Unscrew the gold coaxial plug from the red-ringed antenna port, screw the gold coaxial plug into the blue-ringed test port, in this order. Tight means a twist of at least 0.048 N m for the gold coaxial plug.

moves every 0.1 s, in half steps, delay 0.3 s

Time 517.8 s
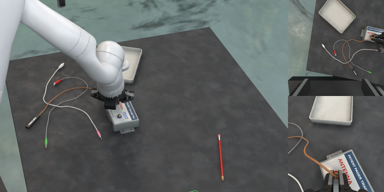C542 R485749522501587550600500498008e431624465 L441682557500600500551500414085e366625569

R502500502502446498500
R502500502502448498500e540532522
R502500502502448498500
R502500502502446498500
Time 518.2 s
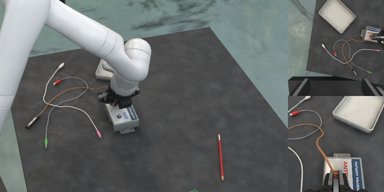C542 R485750522477587545590501544008e446632469 L441682557500600500551500414085e366625569

R502500502502446498500
R502500502502448498500
R502500502502448498500
R502500502502448498500
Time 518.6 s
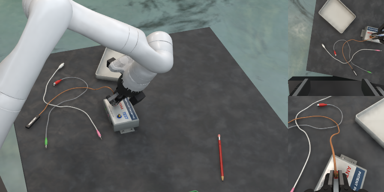C542 R486750523461586531564501577007e455641475 L441682557500600500551500414085e366625569

R500500502502448498500
R500500502502446498500
R500500502502446498500
R500500502502448500500
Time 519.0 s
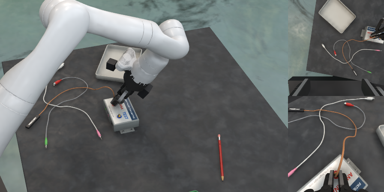C542 R486749523452586516533501595007e460648479 L440682557500600500551500414085e366625569

R500500502502448500500
R500500502500450500500
R500500502500470498500
hold
